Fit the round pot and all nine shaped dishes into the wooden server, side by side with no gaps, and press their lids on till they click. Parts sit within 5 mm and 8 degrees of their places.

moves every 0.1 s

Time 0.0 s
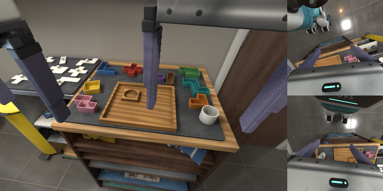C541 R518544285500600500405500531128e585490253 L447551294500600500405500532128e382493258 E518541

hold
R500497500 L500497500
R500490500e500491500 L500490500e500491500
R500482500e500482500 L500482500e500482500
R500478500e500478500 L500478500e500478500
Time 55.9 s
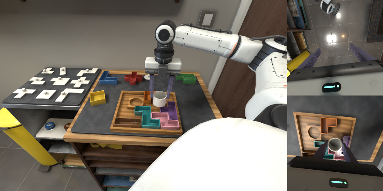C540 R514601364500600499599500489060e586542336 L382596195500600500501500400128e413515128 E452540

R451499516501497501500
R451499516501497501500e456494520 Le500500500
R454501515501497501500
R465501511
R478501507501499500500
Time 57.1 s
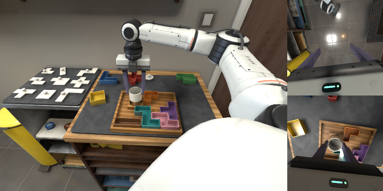C540 R489601372500600500600500494060e560540347 L382596195500600500501500400128e413515128 E452540

R500506500
R500507500
R500507500
R500510500
R500513500
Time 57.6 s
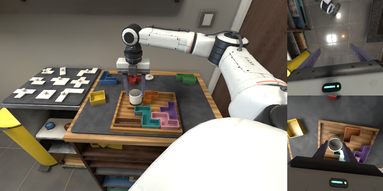C540 R489606372500600500600500494060e560542347 L382596195500600500501500400128e413515128 E452540

R500513500
R500512500500499501500
R500508500
R500505500
hold
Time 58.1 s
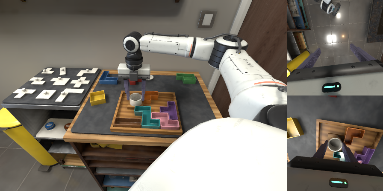C540 R489611372499600500600501495060e560544347 L382596195500600500501500400128e413515128 E452540

hold
R500501500500500500515
hold
hold
hold
hold
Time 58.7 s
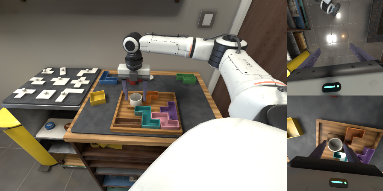C540 R489612372500600500600500495075e560544347 L382596195500600500501500400128e413515128 E452540

hold
hold
hold
R500492500
R500483500
R499474500
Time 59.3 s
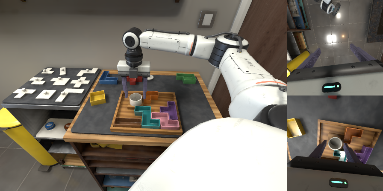C540 R489606372499600500600501495075e560543347 L382596195500600500501500400128e413515128 E452540

R500471500
R500476500
R500484500e498492500
R500492500
hold
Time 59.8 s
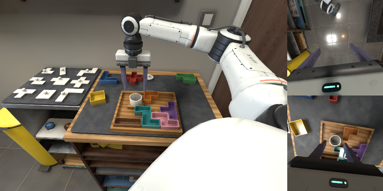C540 R489597372499600500600501495075e560539347 L382596195500600500501500400128e413515128 E452540

hold
hold
B507500505
B519500515
B532501526
R497502501 L498501501499499500500 B543501535
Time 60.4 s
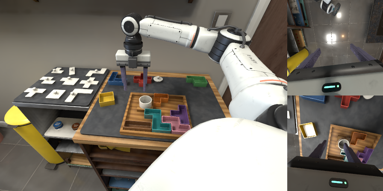C540 R489597372499600500600501495075e563539345 L382596195500600500502500400128e414515128 E452540

B552502542
B558503547
B561503549
R499500500 L500501499 B561502549
B558502547
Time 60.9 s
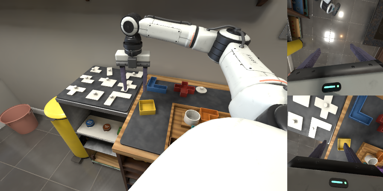C540 R489597371500600500600500495075e559539347 L382596195500600500502500400128e414515128 E452540

B551502542
B542502535
B532501526
B519501516
R502499500 L501499501 B507500505
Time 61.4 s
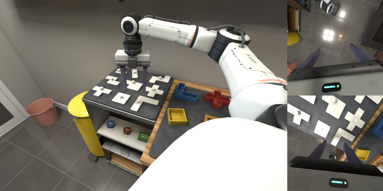C540 R489597371500600500600500495075e560539346 L382596195500600499502499400128e414515128 E452540

L501499500 B500500492
B499500478
R501500501 B500500465
R501501501 L499500502500501500500 B500500453
R501500500500501500500 B500500443
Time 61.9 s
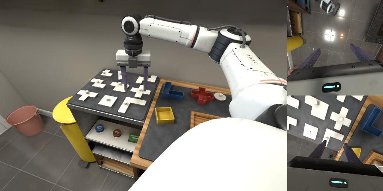C540 R489597372500600500600500494075e557539348 L382596196500600500501500400128e415515126 E452540

R501500500 B501500435
R501500500 B501500430
L500501501 B500500429
B500500430
B500500433
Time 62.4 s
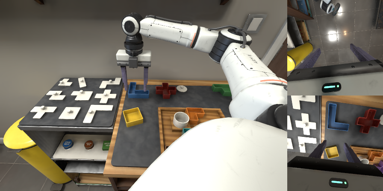C540 R489597372499600500600501494075e560539347 L382596196500600499501499400128e413515129 E452540

B500500440
B500500449
L500500499 B500500461
R499500500 B500500474
B500500487
